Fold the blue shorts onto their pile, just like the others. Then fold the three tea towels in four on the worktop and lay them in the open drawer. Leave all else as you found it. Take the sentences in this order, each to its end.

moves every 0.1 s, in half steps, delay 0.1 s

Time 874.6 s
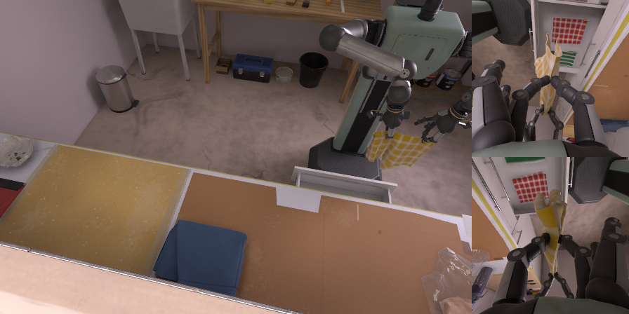C553 R665735457523597498522496597000t500493646i523589640m500509648r477578645e593654507 L698731449479597508479503402000t500509646i523423645m500494648r477422645e785650465

R501534502e501540498 L501536504e498540499
R499536502e501540498 L501536504e498540499
R499536502e502538499 L501536502e496540499
R501536502e502540499 L500538500e496542499
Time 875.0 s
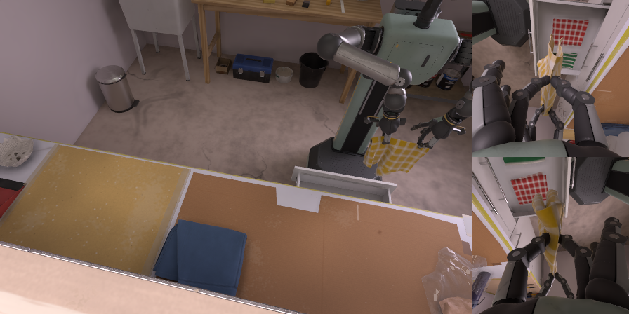C553 R664742457523597498522497597000t500493646i523589640m500509648r477578645e593660507 L698738449479597508479503402000t500509646i523423645m500494648r477422645e785656465

R501540504e503544497 L501540502e496544499
R501542502e501544498 L501540504e498544499
R501542502e501544498 L501542504e498544499
R501540502e501544498 L501540502e498544499
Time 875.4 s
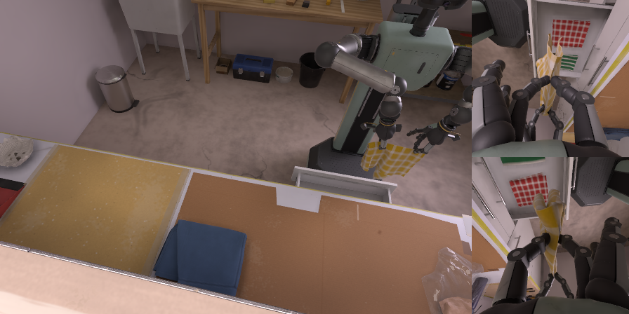C553 R664753457523597498522497597000t500493646i523589640m500509648r477578645e593672507 L698749449479597508479503402000t500509646i523423645m500494648r477422645e785668465

R501540502e501544498 L501540502e496544499
R501542502e501546498 L499542502e495544497
R501540504e501544498 L501542502e496544499
R501540502e501544498 L501540502e498544499
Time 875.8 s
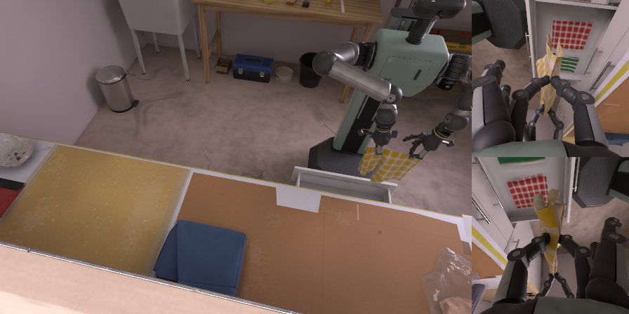C553 R664761457523597498522497597000t500493646i523589640m500509648r477578645e593679507 L698757449479597508479503402000t500509646i523423645m500494648r477422645e785675465

R501540502e501542498 L501540502e498544499
R501538502e501540498 L501538502e498542499
R501534502e501538498 L501536502e498540499
R501534502e501538498 L501534502e498538499
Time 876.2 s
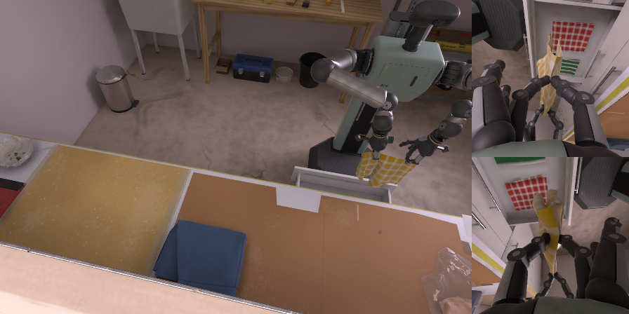C553 R664771457523597498522497597000t500493646i523589640m500509648r477578645e593690507 L698767449479597508479503402000t500509646i523423645m500494648r477422645e785686465

R501536502e501538498 L501534502e498538499
R501534502e501538498 L501534502e498538499
R501534502e502538499 L501534502e498538499
R501536502e502540499 L501536502e498538499
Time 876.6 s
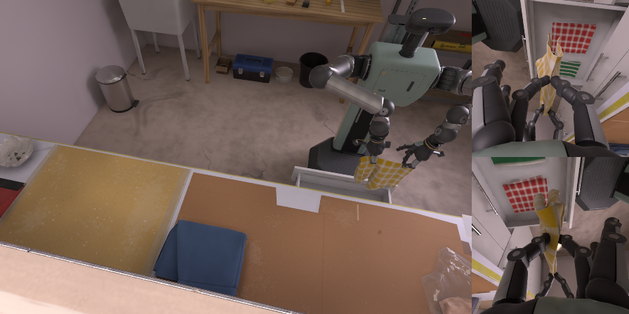C553 R664779457523597498522497597000t500493646i523589640m500509648r477578645e593698507 L698775449479597508479503402000t500509646i523423645m500494648r477422645e785695465

R501538502e501540498 L501538502e498540499
R501536502e501540498 L501538502e498540499
R501536502e502540499 L501536502e498540499
R501540502e501542498 L501540504e498542499
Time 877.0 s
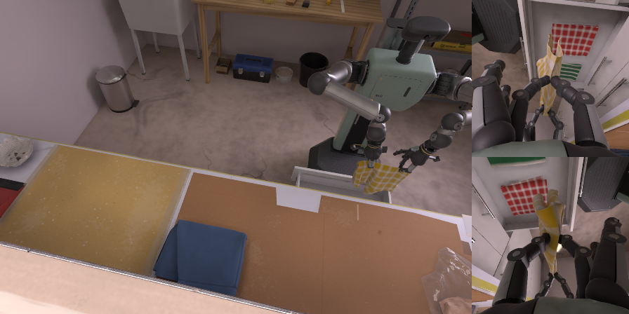C553 R665788457523597498522497597000t500493646i523589640m500509648r477578645e593707507 L698784449479597508479503402000t500509646i523423645m500494648r477422645e785703465

R501536502e501540498 L501538504e498540499
R501536502e501540498 L501538502e498540499
R501536502e502540499 L500536500e498540499
R501538502e502540499 L501536502e498540499
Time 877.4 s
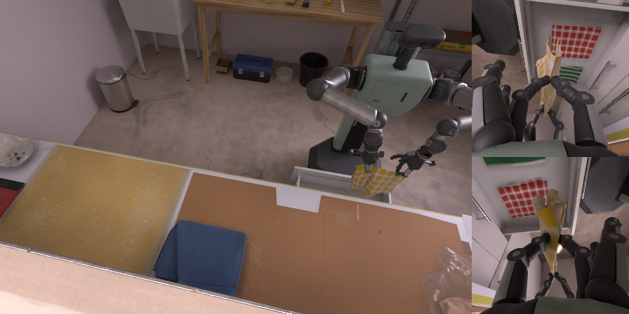C553 R665796457523597498522497597000t500493646i523589640m500509648r477578645e593716507 L698793449479597508479503402000t500509646i523423645m500494648r477422645e785712465

R501536502e502540499 L501534502e498540499
R501530502e502536499 L501530502e498536501
R501522502e502530501 L501522502e496530501
R501514502e502522499 L499514502e496520499
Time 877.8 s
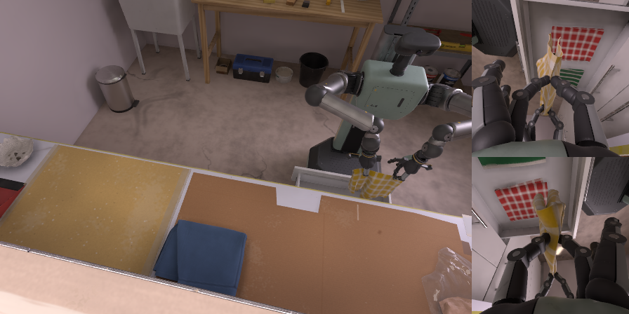C553 R665803457523597498522497597000t500493646i523589640m500509648r477578645e593722507 L698799449479597508479503402000t500509646i523423645m500494648r477422645e785718465

R501508502 L499508502
R499502502
hold
R501500502
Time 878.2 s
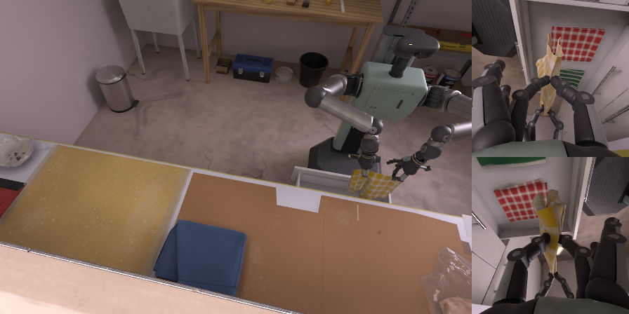C553 R664804457523597498522497597000t500493646i523589640m500509648r477578645e593724508 L698801449479597508479503402000t500509646i523423645m500494648r477422645e784720465

hold
hold
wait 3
R502500508 L502500508
R503502516502500499500 L505500515502500499500
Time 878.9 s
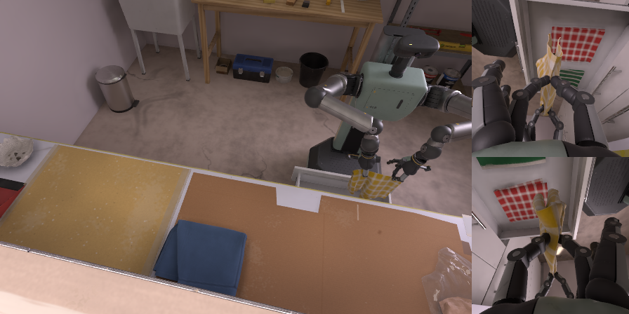C553 R665804457523597498522497597000t500493646i523589640m500509648r477578645e593724508 L698801449479597508479503402000t500509646i523423645m500494648r477422645e785721465

R505504524 L505500524
R507506531503500497500 L507500529504500501500
R509506539503500497500 L507502538
R511508545503500497500 L509502545504502501500
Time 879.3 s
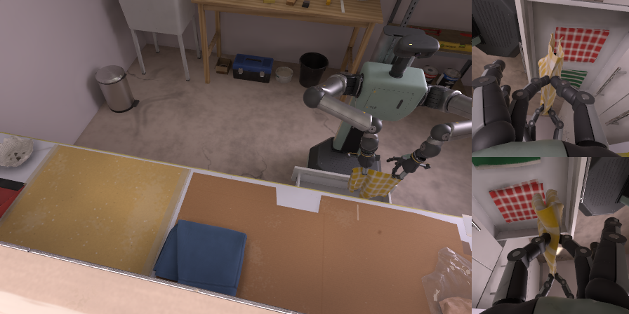C553 R666806462524597500522494597000t500493646i523589640m500509648r477578645e591726509 L699801455479597510479506402000t500509646i523423645m500494648r477422645e787722465

R512508549505500496500 L512502549506502500500
R512510549508500498500 L510504549508500500500
R512510549508500498500 L510504549508500500500
R513510550507500496500 L511502551509500502500
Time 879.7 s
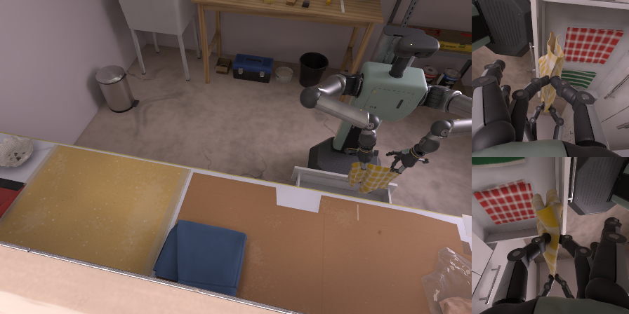C553 R668808471525597504522491597000t500493646i523589640m500509648r477578645e589728510 L701802464479597514478509403000t500509646i523423645m500494648r477422645e790723466

R513508552507500496500e488508510 L511502551509500502500e516504506
R513508552507500496500e490506509 L511502551508500500500
R513508552507500496500 L511502553508500500500
R511510551509500495500 L509502552509500502500
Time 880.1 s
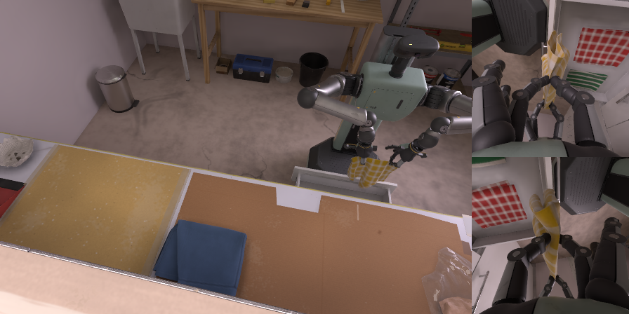C553 R671810484528595509522484596000t500493646i523589640m500509648r477578645e585730513 L704803476479596520478516404000t500509646i523423645m500494648r477422645e794724467

R510512549509500495500 L510504549511500501500
R512512549507500496500 L510506549510500499500
R513516550505500496500 L511510551506500500500
R511522551 L513516550504500501500
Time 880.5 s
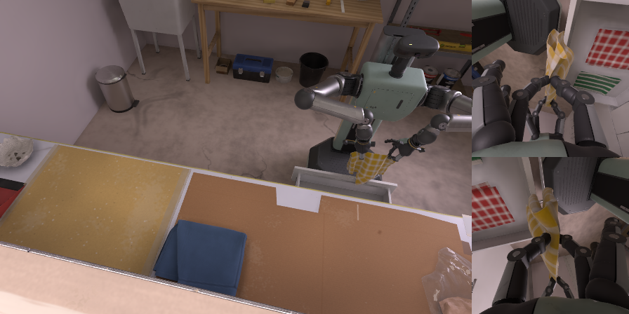C553 R674813495531594514521478595000t500493646i523589640m500509648r477578645e583734514 L706804487478594527478522405000t500509646i523423645m500494648r477422645e797727467

R512528547504500499500 L512526549
R510532541 L508534541502500499500
R505536526 L505538526
R501538510e502518493 L503538510502500499500m500539473e493518492
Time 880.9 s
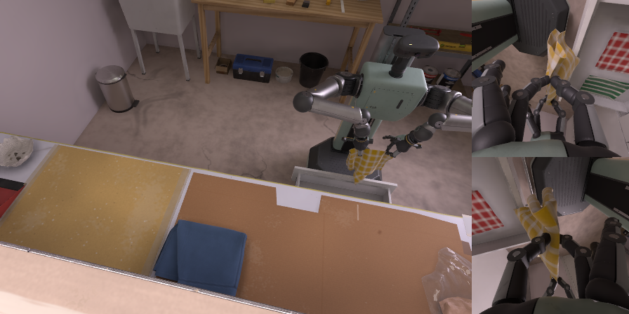C553 R676820504532593516521476595000t500493646i523589640m500509648r477578645e583739513 L708811497478593528479524405000t500509646i523423645m500494648r477422645e797732466

R501536504 L501538504
R501532502 L501534502
R501526502 L500526500
R501518502 L500518500
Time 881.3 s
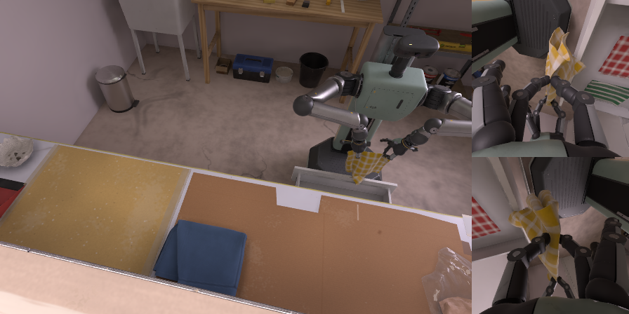C553 R676827505532593517521476595000t500493646i523589640m500509648r477578645e583742511 L709818497478593529479524405000t500509646i523423645m500494648r477422645e796735464

R501510502 L501510502
R500502500
L501498502
hold
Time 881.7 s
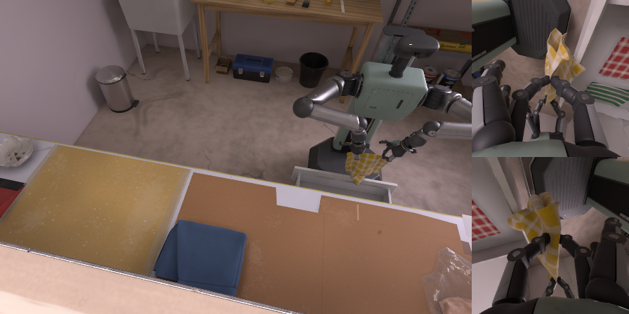C553 R676830505532593517521476595000t500493646i523589640m500509648r477578645e584744511 L708821497478593529479524405000t500509646i523423645m500494648r477422645e796737464

hold
hold
L500498500
R500500500 L499498498
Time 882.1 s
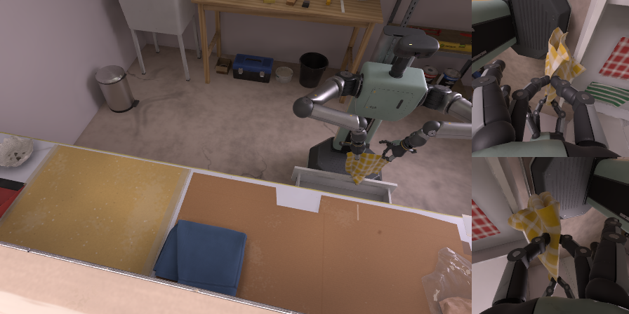C553 R676830504532593517521476595000t500493646i523589640m500509648r477578645e584744511 L709820497478593529479524405000t500509646i523423645m500494648r477422645e796737464

hold
R500498500
hold
hold
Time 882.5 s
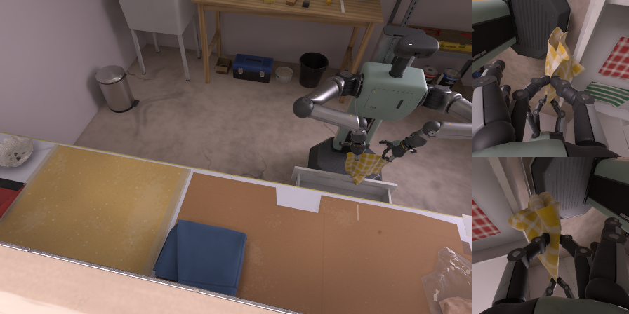C553 R676830504532593517521476595000t500493646i523589640m500509648r477578645e584744511 L708820497478593529479524405000t500509646i523423645m500494648r477422645e796736464

hold
hold
hold
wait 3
R501488502502500499500 L501490502
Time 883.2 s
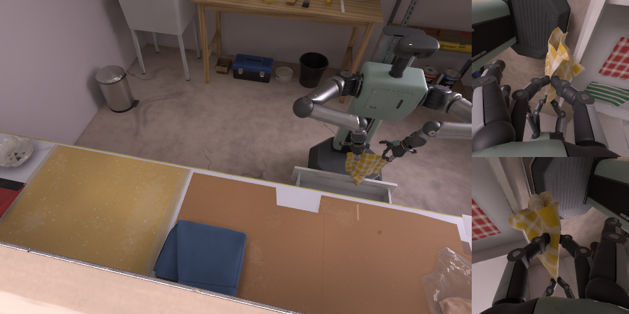C553 R676830504532593516521476595000t500493646i523589640m500509648r477578645e584744511 L708820497478593529479524405000t500509646i523423645m500494648r477422645e796736464

R501474502 L501478502502500499500
R499460502502500499500 L503466503504500499500
R499450502504500499500 L503458503504500499500
R501448502 L501456504504500499500
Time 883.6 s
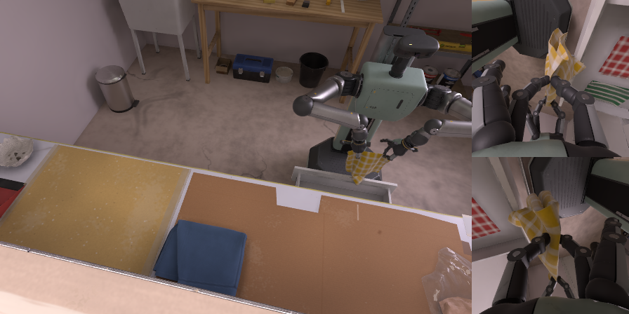C553 R676823504532593518521474594000t500493646i523589640m500509648r477578645e583740513 L709815497479593530479526406000t500509646i523423645m500494648r477422645e797733465

R501448504504500499500 L501456502504500499500
R499448504506500498500e498468513 L501456502504500501500e508478512
R499450504506500498500 L501458504506500498500e507476510
R501456504504500499500 L502464506
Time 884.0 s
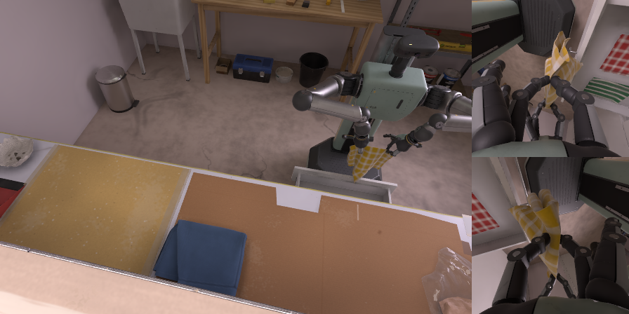C553 R676813505533592521521471594000t500493646i523589640m500509648r477578645e582735515 L709807497479592533479528406000t500509646i523423645m500494648r477422645e799730467

R501468502 L501474504502500499500
R501482502 L501486502
hold
R501500502502500499500
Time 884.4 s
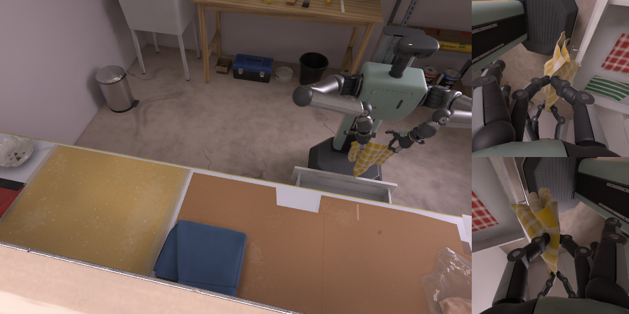C553 R676806505534592522521470593000t500493646i523589640m500509648r477578645e582731517 L709801498480592534479530407000t500509646i523423645m500494648r477422645e799727468

hold
hold
hold
hold
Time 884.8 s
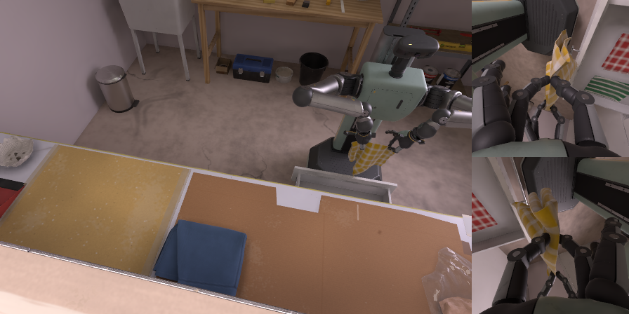C553 R676806505534591523521469593000t500493646i523589640m500509648r477578645e582732517 L709801498480592535479530407000t500509646i523423645m500494648r477422645e799727468

hold
hold
hold
hold
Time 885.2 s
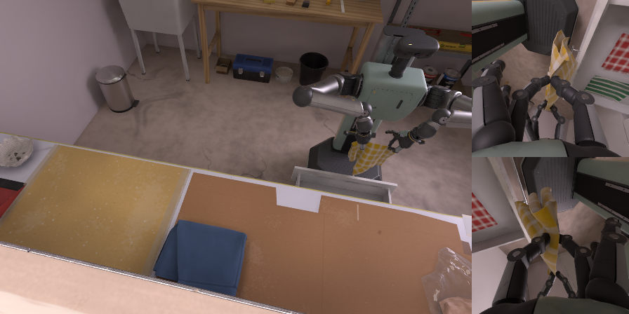C553 R676806505534591523521469593000t500493646i523589640m500509648r477578645e582732517 L709801498480592535479530407000t500509646i523423645m500494648r477422645e799727468

hold
hold
hold
hold
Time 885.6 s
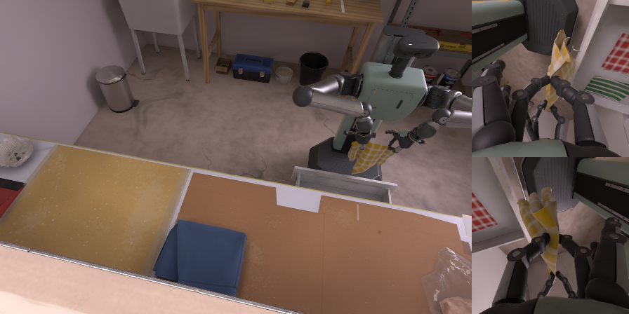C553 R676806505534591523521469593000t500493646i523589640m500509648r477578645e582732517 L709801498480592535479531407000t500509646i523423645m500494648r477422645e799727468

hold
hold
hold
hold
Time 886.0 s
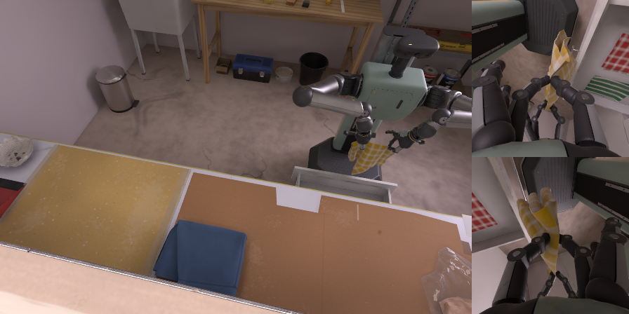C553 R676806505534591523521469593000t500493646i523589640m500509648r477578645e582732517 L709801498480592535479531407000t500509646i523423645m500494648r477422645e799727468

hold
hold
R501508502 L501508502
R501518502 L501518502
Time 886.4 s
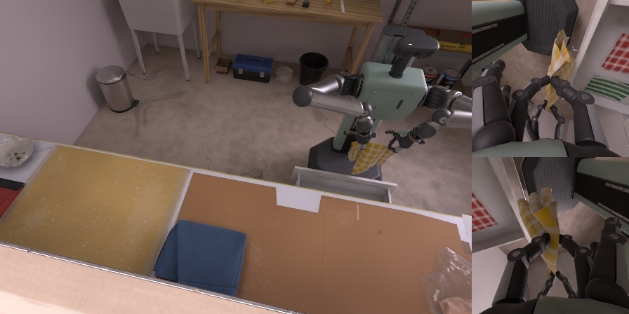C553 R676806505534591523521469593000t500493646i523589640m500509648r477578645e582732517 L709801498480592534479530407000t500509646i523423645m500494648r477422645e799727468

R501528502 L501530502
R500536500 L501536502
R501540502 L501540502
R501540502 L501540502
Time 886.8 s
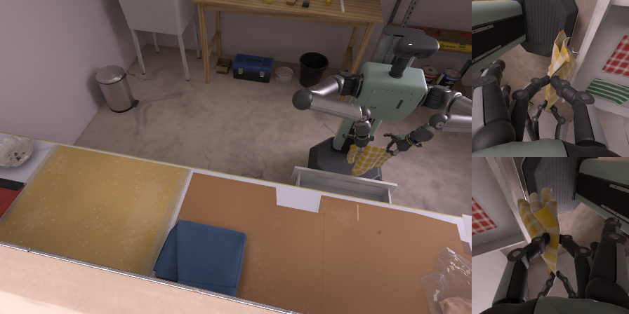C553 R676813505534591523521469593000t500493646i523589640m500509648r477578645e582735515 L709808498480592535479531407000t500509646i523423645m500494648r477422645e799730467

R501540502 L501540502
R501538502 L500538500
R499532502 L501532502
R501522502e503506495 L501522502e494508495
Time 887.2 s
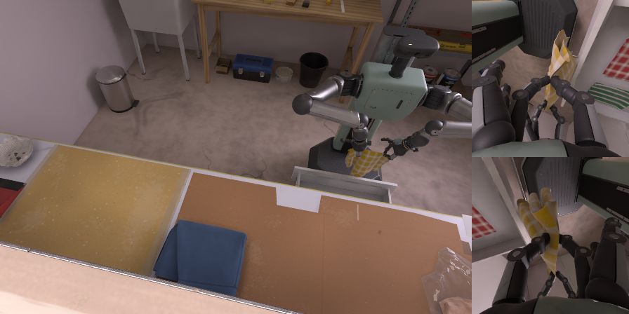C553 R676823505534591523521469593000t500493646i523589640m500509648r477578645e582742513 L709818498480592535479531407000t500509646i523423645m500494648r477422645e797737464

R501510502e501498498 L501510502
Re502498499
hold
hold
hold
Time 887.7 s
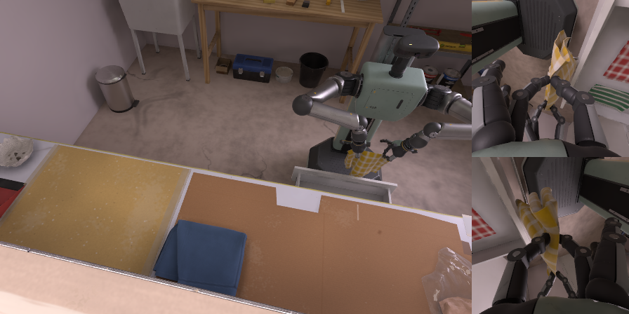C553 R676825505534591523521469593000t500493646i523589640m500509648r477578645e583742512 L709819498480592535479531407000t500509646i523423645m500494648r477422645e796737464

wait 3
R501498502
R501492502e501496498 L501492502e500494500
R501484502e501488498 L501484502e500486500
R501478502e501480498 L501478502e498480501
R501472502e501472498 L501472502e498474501
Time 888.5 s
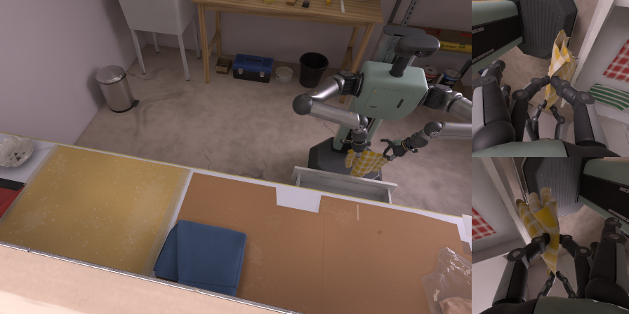C553 R676823505534591523521469593000t500493646i523589640m500509648r477578645e583740512 L709818498480592535479530407000t500509646i523423645m500494648r477422645e797735464

R501464502e502466499 L500464500e498466501
R501456502e500460500 L500458500e500460500
R501450502e500456500 L501452502e500456500
R500446500e500452500 L501446502e501452502
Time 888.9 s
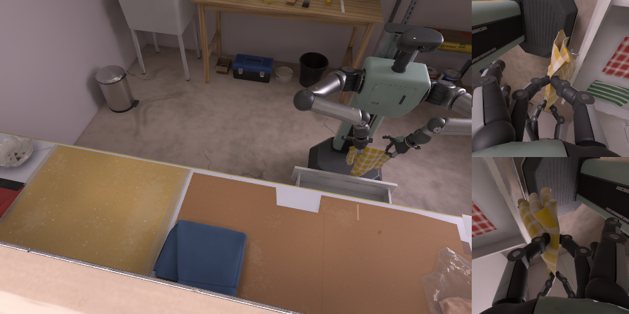C553 R676815506534591523521469593000t500493646i523589640m500509648r477578645e583733512 L709810498480592535479530407000t500509646i523423645m500494648r477422645e797728464

R500448500e500452500 L501446502e501452502
R499454502e502456499 L501454502e500456500
R499456502e502458499 L501456502e498458499
R501454502e502456499 L501454502e498456501
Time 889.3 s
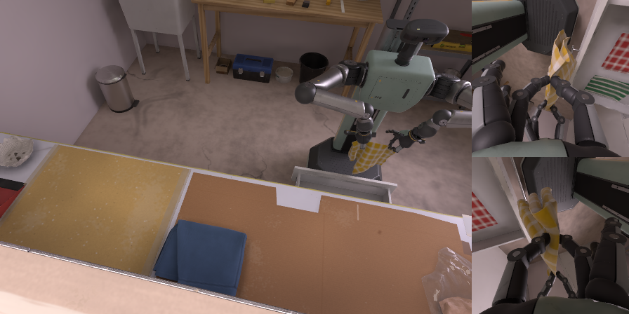C553 R676804505534591523521469593000t500493646i523589640m500509648r477578645e582722513 L709799498480592534479530407000t500509646i523423645m500494648r477422645e797717464

R501456502e501458498 L501458502e498458501
R501454502e501458498 L501456502e500458500
R501454502e502456499 L499452502e500456500
R501458502e502458499 L501456502e498460501
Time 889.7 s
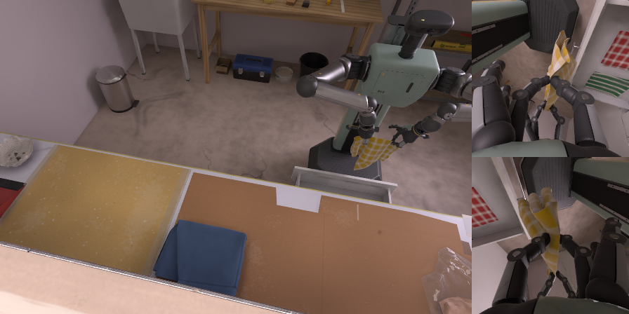C553 R676794505534591523521469593000t500493646i523589640m500509648r477578645e582712513 L709789498480592535479531407000t500509646i523423645m500494648r477422645e797707464

R501460502e501462498 L501462502e498462499
R501456502e501460498 L501458502e499458498
R501454502e502456499 L501454502e500456500
R501458502e502458499 L501456502e500460500
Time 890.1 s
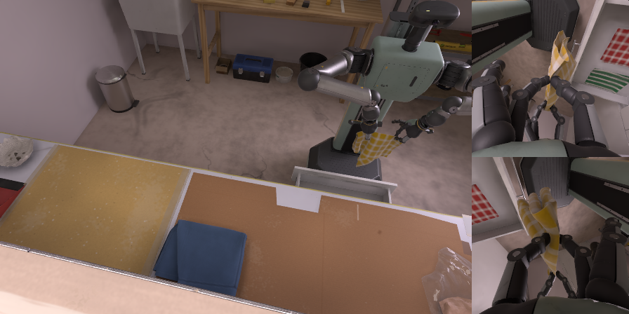C553 R676784505534591523521469593000t500493646i523589640m500509648r477578645e583700513 L709779498480592535479531407000t500509646i523423645m500494648r477422645e797695464

R501460502e501462498 L501460502e498462499
R501456502e501458498 L501458502e498458499
R501454502e502456499 L501454502e498456501
R499454502e500456500 L501452502e500456500
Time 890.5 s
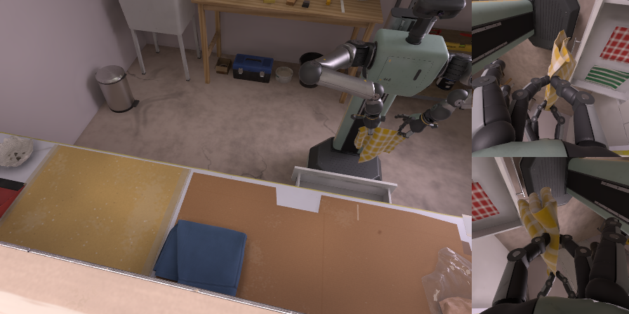C553 R676776505534591523521469593000t500493646i523589640m500509648r477578645e583694513 L709771498480592535479531407000t500509646i523423645m500494648r477422645e797689464

R499454502e500458500 L501454502e500458500
R501454502e501458498 L501456502e498458499
R501456502e501458498 L501458502e498458499
R501454502e501456498 L501454502e498456501
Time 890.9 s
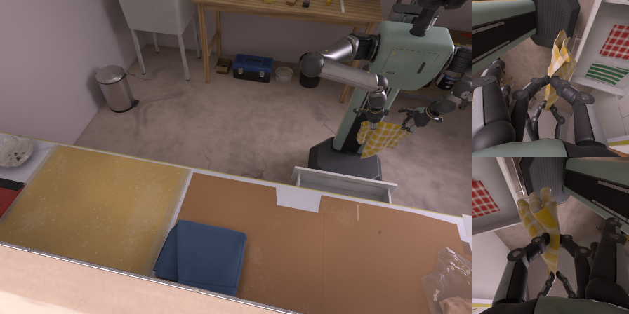C553 R676766506534591523521469593000t500493646i523589640m500509648r477578645e582684513 L709761498480592535479530407000t500509646i523423645m500494648r477422645e797679464

R501454502e502456499 L501452502e498456501
R501454502e502456499 L501454502e498456501
R501456502e501456498 L501456502e498456501
R501456502e501456498 L499456502e498456499
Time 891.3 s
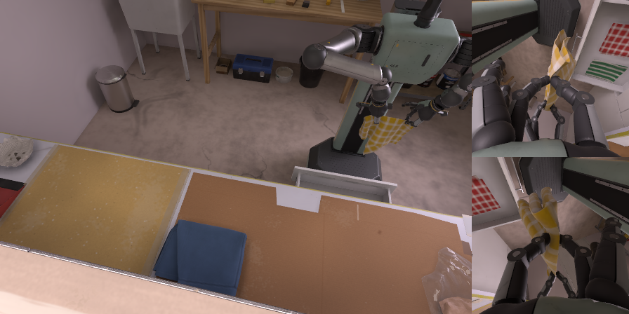C553 R676756505534591523521469593000t500493646i523589640m500509648r477578645e582674513 L709751498480592535479530407000t500509646i523423645m500494648r477422645e797669464

R501454502e502456499 L499454502e498458501
R501458502e502460499 L501458502e500462500
R501460502e501462498 L501460502e500462500
R501462502e501464498 L501464502e498462499
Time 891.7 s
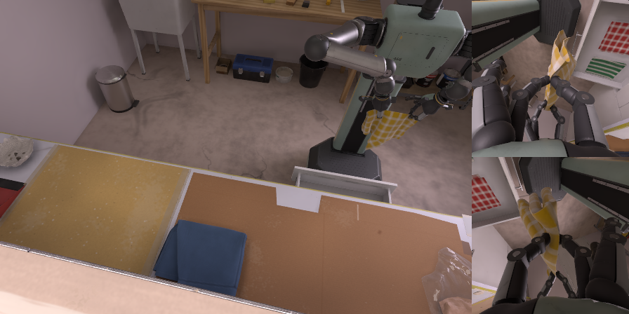C553 R676747505534591523521469593000t500493646i523589640m500509648r477578645e583664513 L709741498480592535479530407000t500509646i523423645m500494648r477422645e797659464

R501466502e501464498 L501466502e497464497
R501474502e501472498 L501474502e498472499
R501482502e501482498 L501480502e500480500
R499490502 L501488502
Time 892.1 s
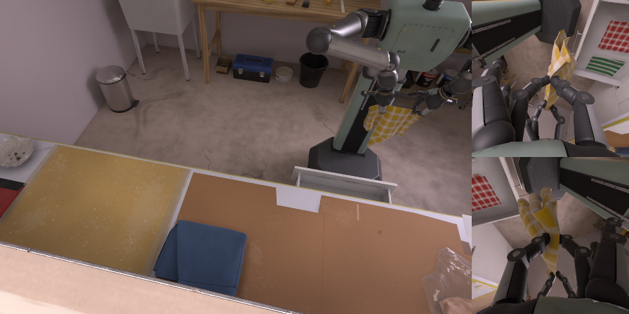C553 R676740505534591523521469593000t500493646i523589640m500509648r477578645e583657512 L709734498480592535479530407000t500509646i523423645m500494648r477422645e796652464

hold
R501496502
hold
hold
hold
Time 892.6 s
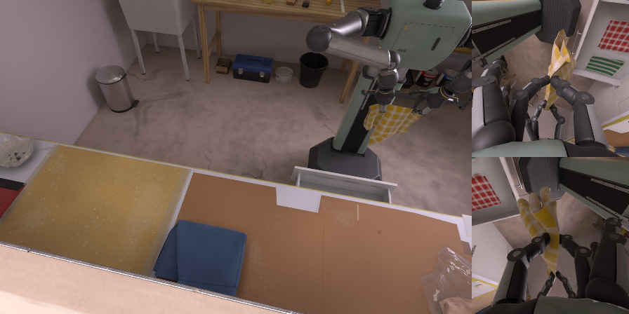C553 R676739505534591523521469593000t500493646i523589640m500509648r477578645e583656512 L709733498480592535479530407000t500509646i523423645m500494648r477422645e797651464

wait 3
B502498500
B507493500
B515485500
R496500499500500500500 B524476500
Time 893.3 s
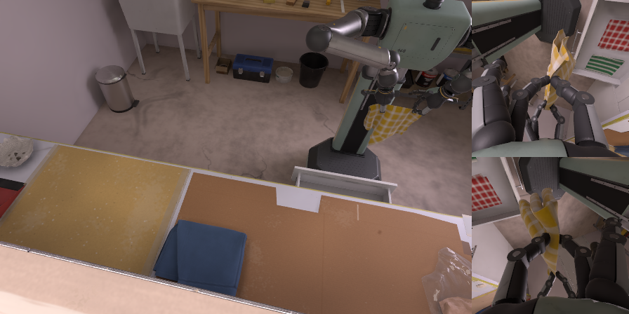C553 R674738504533591523521469593000t500493646i523589640m500509648r477578645e581656512 L708733497479592534479530407000t500509646i523423645m500494648r477422645e795651463

B531469500
B537464499
B542460499
B545457500
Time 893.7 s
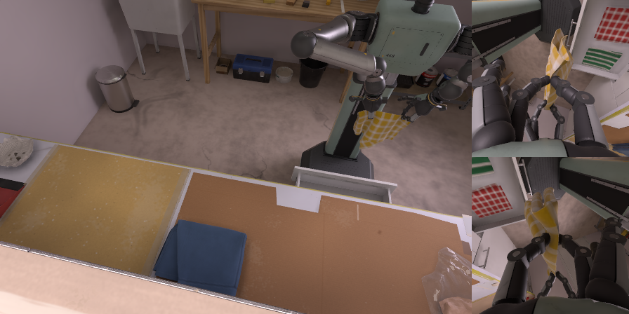C553 R653739491534591523521469593000t500493646i523589640m500509648r477578645e560656498 L686733483480592535479531407000t500509646i523423645m500494648r477422645e774651450

B545455500
B545454499
B545456499
L499498504 B543459500
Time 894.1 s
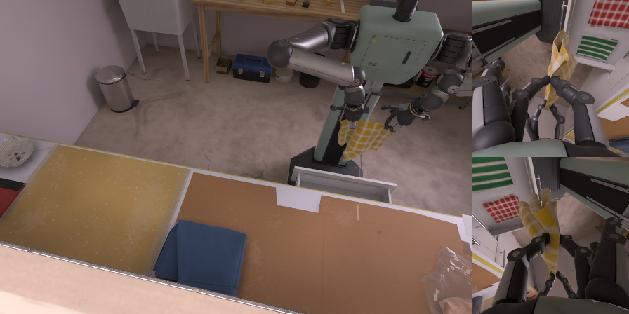C553 R632739478534591523521469593000t500493646i523589640m500509648r477578645e542656487 L666733470480592535479531407000t500509646i523423645m500494648r477422645e756651439

R501498502 B538462500
B532467499
B526474499
B519482500
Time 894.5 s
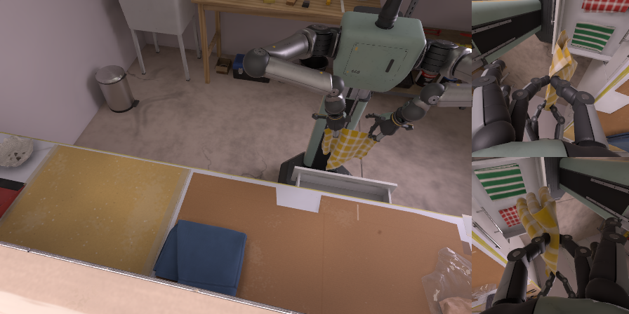C553 R612739466534591523521469593000t500493646i523589640m500509648r477578645e522656475 L646733458480592535479531407000t500509646i523423645m500494648r477422645e735651426

B511490500
hold
hold
hold
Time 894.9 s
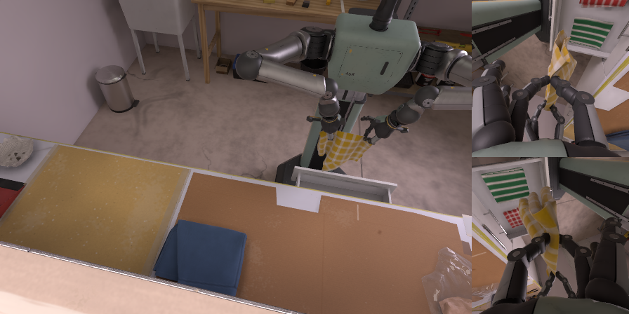C553 R608738463534591523521469593000t500493646i523589640m500509648r477578645e516656470 L642733456480592535479531407000t500509646i523423645m500494648r477422645e729651422

hold
hold
hold
hold
